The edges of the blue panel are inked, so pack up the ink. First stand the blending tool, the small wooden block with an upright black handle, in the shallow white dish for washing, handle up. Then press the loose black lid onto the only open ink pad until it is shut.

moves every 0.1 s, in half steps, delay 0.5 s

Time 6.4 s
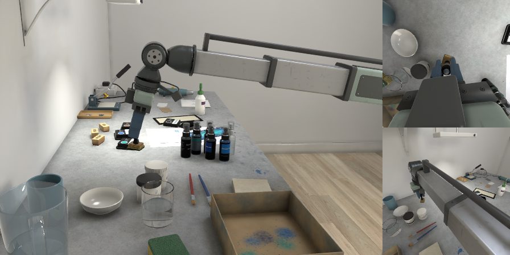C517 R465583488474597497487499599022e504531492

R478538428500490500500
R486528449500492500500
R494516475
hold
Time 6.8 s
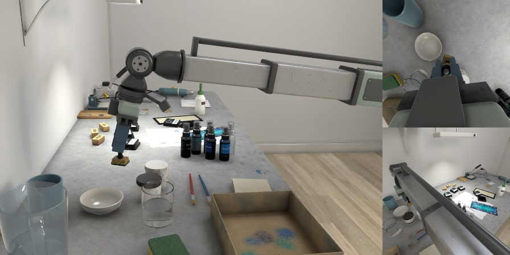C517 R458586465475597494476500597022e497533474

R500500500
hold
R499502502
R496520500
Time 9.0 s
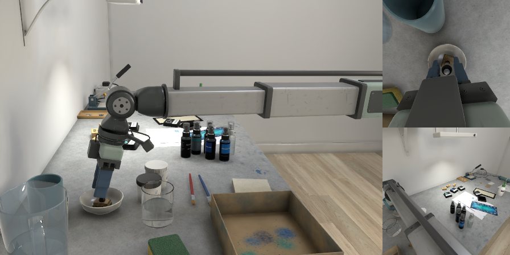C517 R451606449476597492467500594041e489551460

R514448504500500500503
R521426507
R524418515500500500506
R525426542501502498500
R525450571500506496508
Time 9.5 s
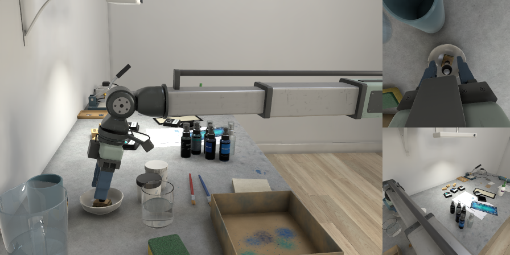C517 R451606449476597492467500594052e489551460

R523476594500510496500
R520496604500510496500
R519506608500510496500
R520506606500510496503
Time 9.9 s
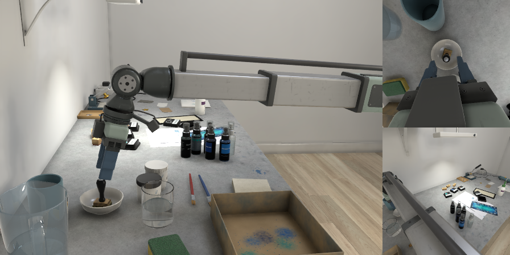C517 R454592450475597492467500594052e493538461

R518504605501510494500
R517504607501510494500
R518506605502510496500
R521506609502510496504
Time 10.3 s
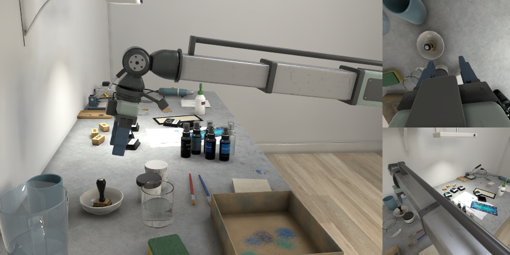C517 R459585469478597493473501596060e497532477

R520506606501510494500
R518504605501510494500
R519504608502510496500
R521506609502510496504
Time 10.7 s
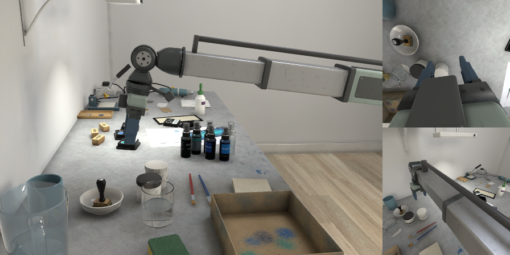C517 R463586492481598494480502598063e499532497

R521506609501510494500
R518504605501510494500
R518504605503510495500
R519506608503510495503
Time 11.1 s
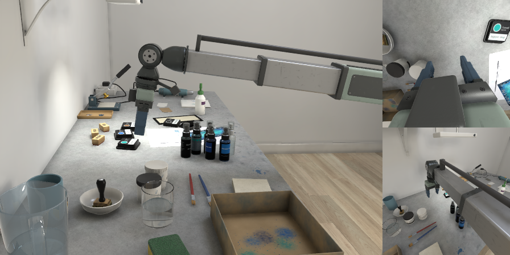C517 R467587515485599496488502599067e501533517

R520506606500510496500
R518506605500510496500
R519504608501510494500
R519504603501510494504
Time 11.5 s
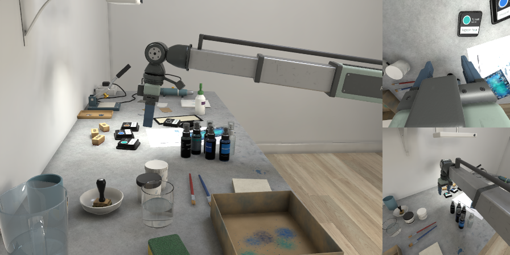C517 R472588538488599497495502600071e503534537

R520506606502510496500
R518506605502510496500
R520504606501510494500
R518506605501510494504
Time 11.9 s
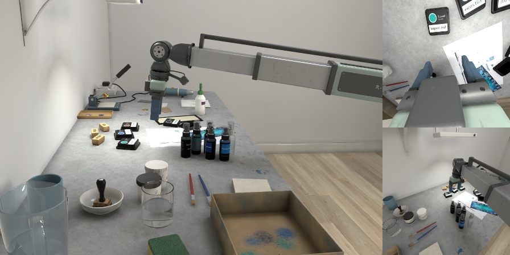C517 R475589559491600498502502600074e505535557

R520510606502510496500
R519514603502510496500
R517526598500508496500
R516540593
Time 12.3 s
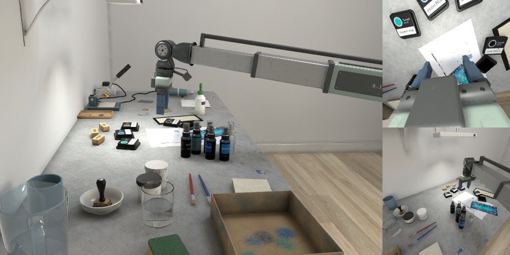C517 R479591582494600499509501600078e506535577

R511542571501502498500
R508534545
R504520524
hold
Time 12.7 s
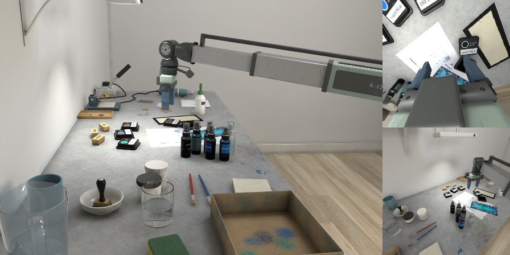C517 R484593607498600500518501598082e508537597

hold
hold
hold
hold
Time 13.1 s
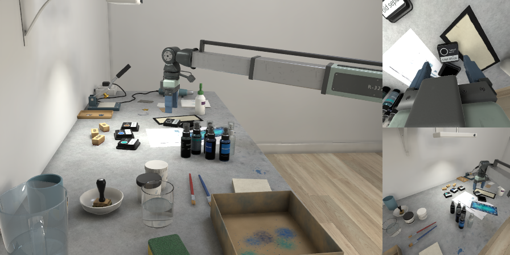C517 R486601623500600499520500598082e508544612

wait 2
R499516497502500501500
R499534497504500502500
R500544500505500503500
R502546501505500503500
R500542500505500503500
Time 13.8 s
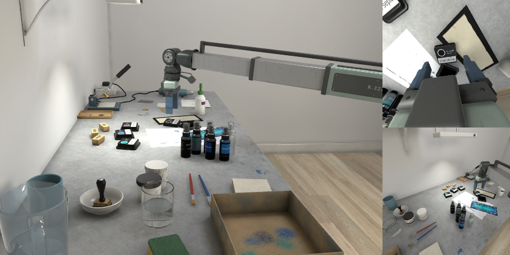C517 R487602624500600500520500598082e509545613

R501536498505502503500
R501522498
hold
hold
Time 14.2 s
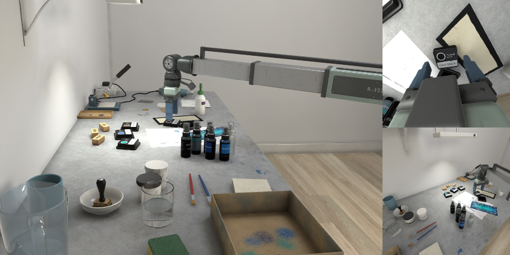C517 R487609624499600503520498598082e509550611

R500498500500500500460
R500500500500500500460
R500500500500500500460
R500500500500498500460
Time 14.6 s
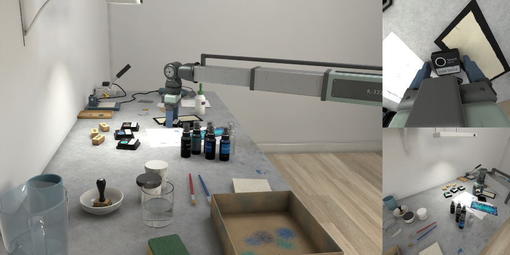C517 R487615624498600506521495598082e511557609

R500500500500498500460
R500500500500500500460
R500500500500502500490
R500500500500500500490
R500500500500500500490
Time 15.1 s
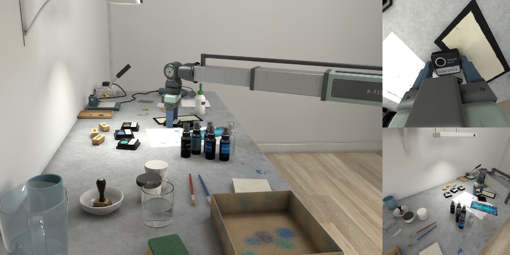C517 R487615624497600506521495598067e511557609

hold
hold
hold
hold
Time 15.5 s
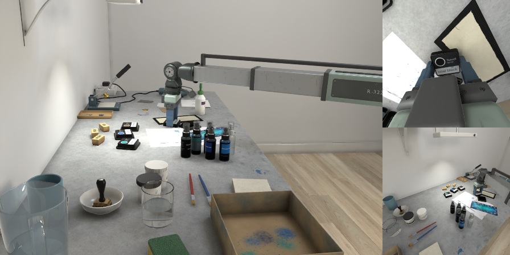C517 R487615624497600506521495598064e511557609

hold
hold
hold
R499500502
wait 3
R500486500498508499500
R503472499497516501500
R505460498497524501500
R509456495498530499500
R519464493496532498500
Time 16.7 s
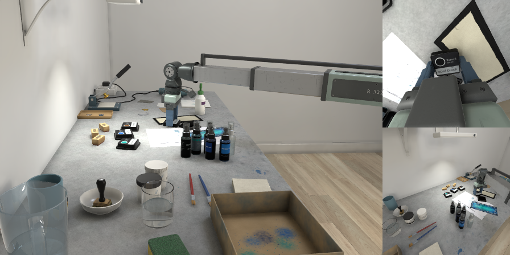C517 R487615624497600506521495598064e510557609

R532474488496532500500
R545488483496534500500
R552498482496534498500
R557502482496532498500
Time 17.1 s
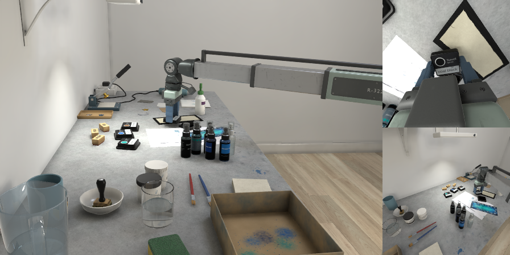C517 R487610624498600504531496595064e511552610

R555502481498530499500
R542502484498526499500
R529502489498518499500
R513502495498508499500
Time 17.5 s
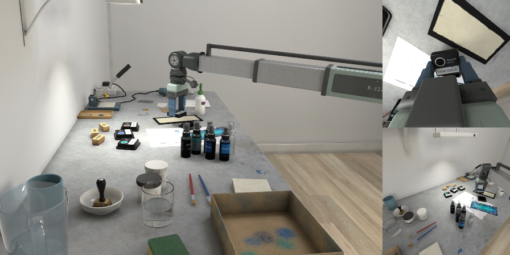C517 R493604621499600502553499585064e516547608

hold
R500500500
hold
R500502500
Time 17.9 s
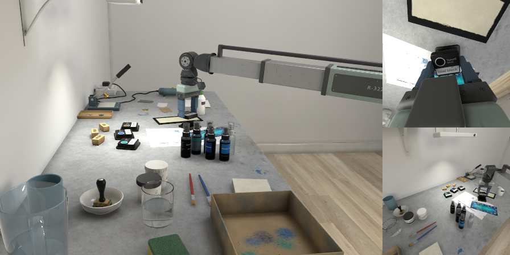C517 R504604617500600501571500570064e527547605

R499512502502500501500
R499524502
R499532502
R500532500
R500528500
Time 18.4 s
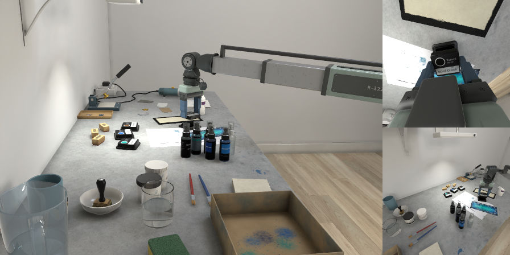C517 R506604617500600500573500568064e528548605

R500526500
R500522500
R500518500
R500520500
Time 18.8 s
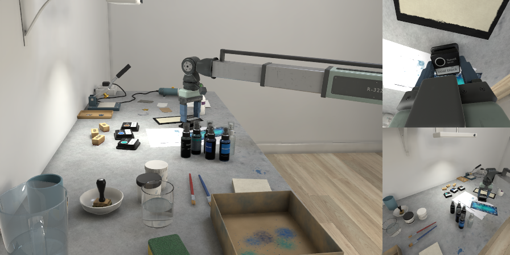C517 R506610617500600501573500568064e528552605

R500524500
R500524500
hold
R500516500
